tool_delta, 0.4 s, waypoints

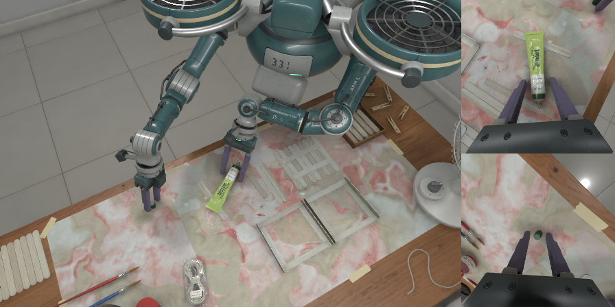R -242 899 420, -12 97 -23, 44 26 86, 34. L -13 903 514, -23 87 -43, -89 -1 46, 50. Camera 1670, -2 84 55, 100 2 0

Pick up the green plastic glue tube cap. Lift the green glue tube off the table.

R500500501500500500494 L500500500500500500496
